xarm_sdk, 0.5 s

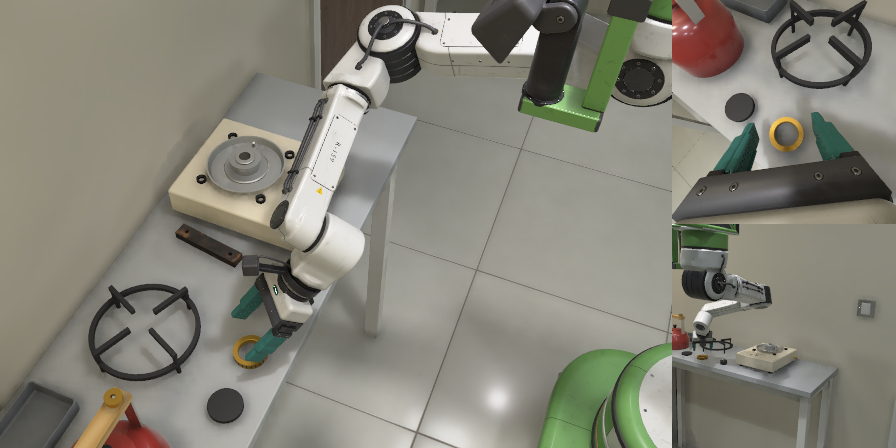R 774 417 61, 47 44 -76, 68 -73 0, 74. Base. Camera 402 950 1109, 24 -59 -77, -92 -39 1
arm.set_servo_cartesian([773.6, 416.9, 61.1, 179.8, -40.4, 43.2])
arm.set_gripper_position(672)
base.move(0.0, 0.0, 0.0)

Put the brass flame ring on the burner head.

arm.set_servo_cartesian([775.9, 422.1, 34.5, 179.9, -40.4, 43.6])
base.move(0.1, 0.0, 0.0)
